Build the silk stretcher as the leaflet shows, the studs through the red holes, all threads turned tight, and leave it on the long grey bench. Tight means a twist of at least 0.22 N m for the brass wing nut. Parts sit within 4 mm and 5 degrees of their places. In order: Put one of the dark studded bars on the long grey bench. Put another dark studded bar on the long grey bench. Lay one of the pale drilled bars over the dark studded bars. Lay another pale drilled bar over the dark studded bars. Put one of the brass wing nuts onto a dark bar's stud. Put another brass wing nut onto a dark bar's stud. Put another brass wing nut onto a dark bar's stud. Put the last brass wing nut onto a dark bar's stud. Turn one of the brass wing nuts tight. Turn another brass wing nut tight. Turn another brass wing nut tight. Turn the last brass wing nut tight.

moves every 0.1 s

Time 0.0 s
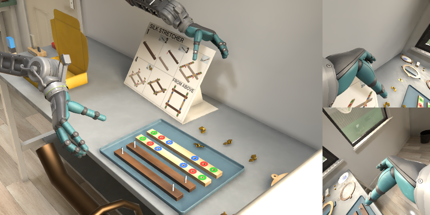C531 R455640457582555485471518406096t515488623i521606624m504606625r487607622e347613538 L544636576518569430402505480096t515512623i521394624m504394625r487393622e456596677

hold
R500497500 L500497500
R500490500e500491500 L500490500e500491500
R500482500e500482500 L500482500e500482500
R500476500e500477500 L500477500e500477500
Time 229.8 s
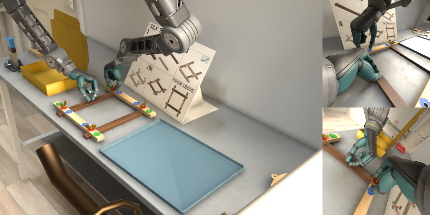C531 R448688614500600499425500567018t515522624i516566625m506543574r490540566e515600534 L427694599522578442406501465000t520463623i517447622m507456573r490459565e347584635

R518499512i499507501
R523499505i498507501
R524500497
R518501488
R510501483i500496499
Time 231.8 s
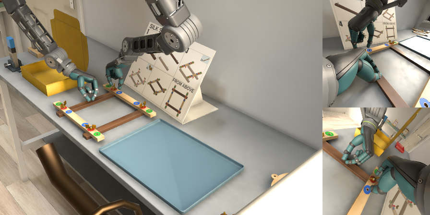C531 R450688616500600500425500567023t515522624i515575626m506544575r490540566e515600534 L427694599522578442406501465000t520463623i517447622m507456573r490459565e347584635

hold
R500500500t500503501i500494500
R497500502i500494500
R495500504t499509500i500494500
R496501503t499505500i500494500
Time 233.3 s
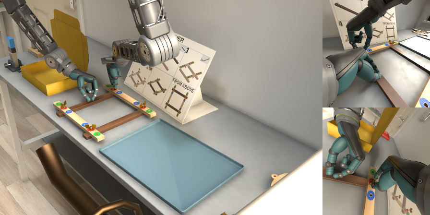C531 R448688617499600499464500593007t514531624i516562625m506544575r490540566e497607521 L427694599522578442406501465000t520463623i517447622m507456573r490459565e347584635

R500501498500536499500
R500501499500530499500i499500500
R500501499500523499500e457500488
R500501499500519499500t503500500
R500501499500518499500t503501500
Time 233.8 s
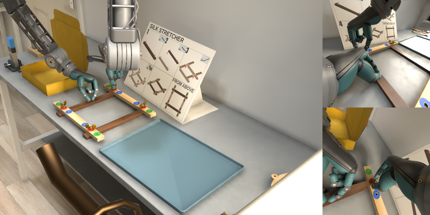C531 R448688617499600500510500600008t513531624i515563625m506544575r490540566e471608511 L427694599522578442406501465000t520463623i517447622m507456573r490459565e347584635

R499501499500518499500
R499501499500519499500t504501500
R499501499500519500500
R499501499500518500500t505501500i500499500
R500501500500518500500
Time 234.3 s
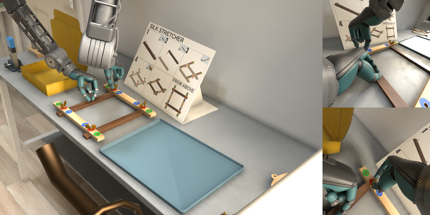C531 R448688617499600500539500592007t513531624i515563625m506544575r490540566e453606511 L427694599522578442406501465000t520463623i517447622m507456573r490459565e347584635

R500500500500518500500
R499500500500518500500t506501500
R499501500500518499500i499499500e480495510
R500501500500514499500t507502500
R500501500500509500500i499498500
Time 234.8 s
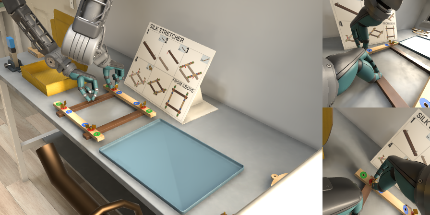C531 R448688618500600500566500575008t513530624i515563626m506544575r490540566e442603515 L427694599522578442406501465000t520463623i517447622m507456573r490459565e347584635

R500501500500507500500t508502500
R500501500500506500500
R499501500500506500500t509503500
R499501500500506500500i499499499
R500501500500504500500t510504500
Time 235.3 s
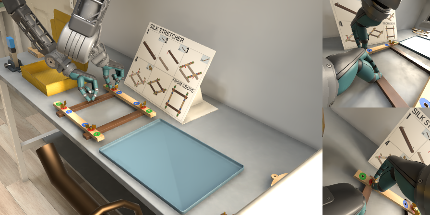C531 R448688618500600500573500568008t513530625i515562626m506544575r490540566e438602517 L427694599522578442406501465000t520463623i517447622m507456573r490459565e347584635

hold
Rt510504499
Rt510504499
R500501500500502500500t511504499
R500501500500508500500
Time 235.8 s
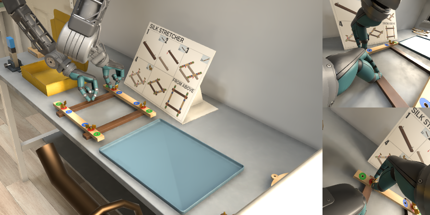C531 R448688618500600500574500567008t513531625i515562625m506544575r490540566e438602517 L427694599522578442406501465000t520463623i517447622m507456573r490459565e347584635

R500501501500515500500t511504499
R500501501500519500500e492500514
R500500501500518500500t511505499e499503514
R500500501500512500500t512505499
hold
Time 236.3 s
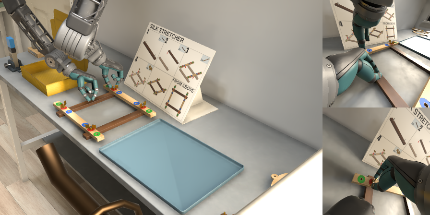C531 R448688618500600500589500545008t513530624i515562625m506544575r490540566e435602523 L427694599522578442406501465000t520463623i517447622m507456573r490459565e347584635

hold
R500501501500490500500t513503499i499502500
R500501501500479500500t513502499
R500500501500477500500i499503500
R500498502500481500500t510497499i498507500
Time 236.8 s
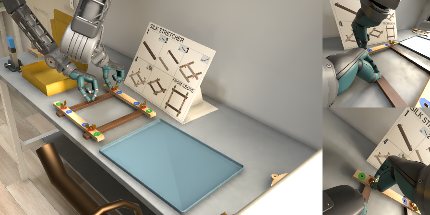C531 R448688617500600500575500567009t519530624i515564625m506544575r490540566e440603518 L427694599522578442406501465000t520463623i517447622m507456573r490459565e347584636

R499491502501488501500t508492499i499511499
R497482500501494501500t505491499i500507500
R490476492501491500500t502494499
R482475483501485499500t493497501e510494471
R472477472501476498500t491500501e519492461
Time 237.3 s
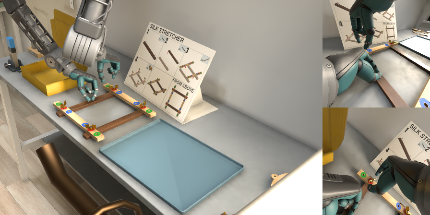C531 R442677613500600501558499582023t521520624i515573625m506544575r490540566e443602508 L427694599522578442406501465000t520463623i517447622m507456573r490459565e347584635

R465479465501469497500t492501501e525490458
R461484460500465497500e530489461
R460489460500464498500e533491468
R460497461499464499500t499500500e534494477
R459505461499465499500e534498487
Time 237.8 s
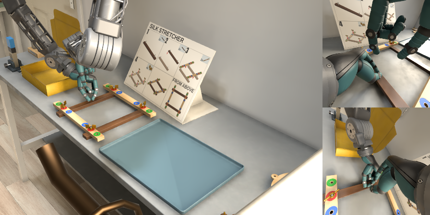C531 R423671595503600503503497600022t515521624i515573625m506543575r490540566e459597490 L427694599522578442406501465000t520463623i517447622m507456573r490459565e347584635

R460512461498465500500e533502496
R461518461497466501500
R468520468497471502500
R475520475497478502500
R486516486498487502500
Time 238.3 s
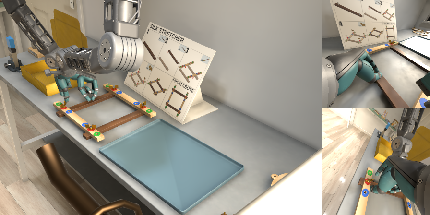C531 R404680576501600500448500585022t515521624i515573625m506543575r490540566e472599491 L427694599522578442406501465000t520463623i517447622m507456573r490459565e347584635

R493512494
hold
hold
R501500500
R501501500
R500502500500499500500
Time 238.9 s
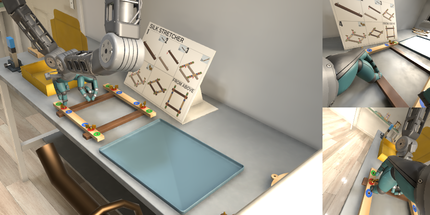C531 R403682575500600500446500584022t515521624i515573625m506543575r490540566e473600493 L427694599522578442406501465000t520463623i517447622m507456573r490459565e347584635

R499506499
R498510498500499500500
R500511500
R503508503
R509504505
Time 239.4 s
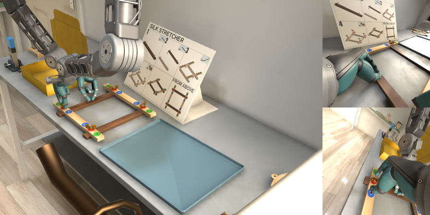C531 R403687575500600500445500584022t515521624i515573625m506543575r490540566e472601494 L427694599522578442406501465000t520463623i517447622m507456573r490459565e347584635

R515501505
R519500500
R520500493i500499500
R516501486
R509501482i500496500
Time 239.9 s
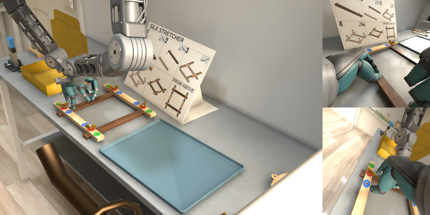C531 R410687575500600500445500584023t515521624i515575626m506543575r490540566e479600493 L427694599522578442406501465000t520463623i517447622m507456573r490459565e347584635

R497501481
R489500484i501495499
R480500491i501495499
R477500499
R478500507
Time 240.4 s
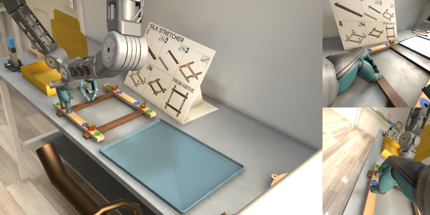C531 R407687569500600500446500584021t515521624i515570625m506543574r490540566e474598489 L427694599522578442406501465000t520463623i517447622m507456573r490459565e347584635

R483500513e491509514
R492500518i500504501e498510517
R502500520i499506501e503509515
R512500515i499507501e509505509
R519500510i499507501e514502504
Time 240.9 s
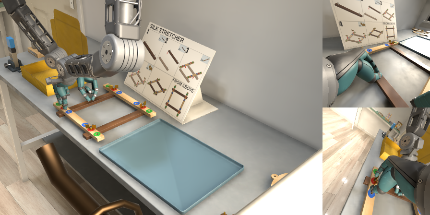C531 R403687576500600500445500584020t515521624i516569625m506543574r490540566e473602495 L427694599522578442406501465000t520463623i517447622m507456573r490459565e347584635

R523500501500500500500i499506501e517498498
R522500493
R516500485i499499500
R508500482i499497500
R496501482i500495500
